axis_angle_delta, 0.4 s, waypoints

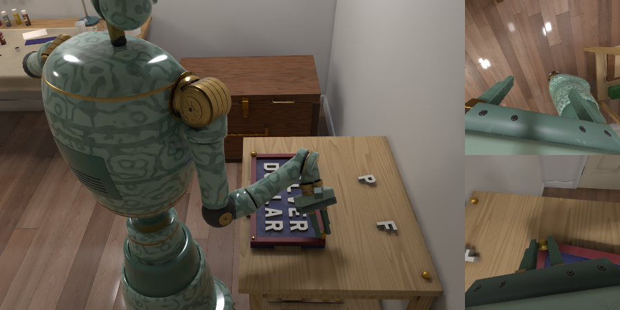R 172 -528 63, -37 -49 -79, -79 61 0, 20. L 349 383 73, 0 0 -100, 0 -100 0, 110. Base. Camera -613 -767 1055, 62 43 -65, 53 -84 -5

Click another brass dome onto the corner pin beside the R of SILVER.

right position: -0.1 -0.1 -0.6; gripper: 0.0
left position: 0.0 0.0 0.0
base: 0.0 0.0 0.0
